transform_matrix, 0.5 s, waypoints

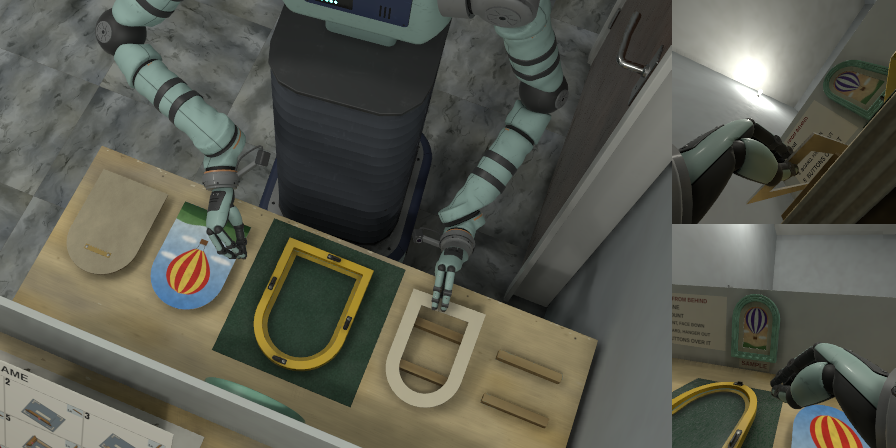R 498 -82 115, 45 62 -64, 89 -28 36, 0, tips 12 37 103, 19 43 105, 3 41 105. L 467 278 42, 95 7 -29, -30 3 -95, 0, tips 13 -33 104, 20 -42 105, 4 -44 104. Base. Camera 992 182 1577, -37 -8 -92, -28 96 3
right matrix: -0.042 0.891 0.453 0.498 0.737 -0.279 0.616 -0.082 0.675 0.359 -0.644 0.115; gripper: 0.000; thumb: 0.012 0.037 0.103; index: 0.019 0.043 0.105; middle: 0.003 0.041 0.105
left matrix: 0.059 -0.296 0.953 0.467 -0.997 0.034 0.073 0.278 -0.054 -0.955 -0.293 0.042; gripper: 0.000; thumb: 0.013 -0.033 0.104; index: 0.020 -0.042 0.105; middle: 0.004 -0.044 0.104
base: 0.000 0.000 0.000

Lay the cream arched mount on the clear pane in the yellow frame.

right matrix: -0.042 0.891 0.453 0.498 0.736 -0.279 0.616 -0.081 0.675 0.359 -0.644 0.115; thumb: 0.013 0.038 0.102; index: 0.018 0.042 0.105
left matrix: 0.066 -0.086 0.994 0.467 -0.998 0.011 0.067 0.237 -0.016 -0.996 -0.085 0.113; thumb: 0.019 -0.070 0.080; index: 0.015 -0.017 0.090; middle: 0.004 -0.032 0.097
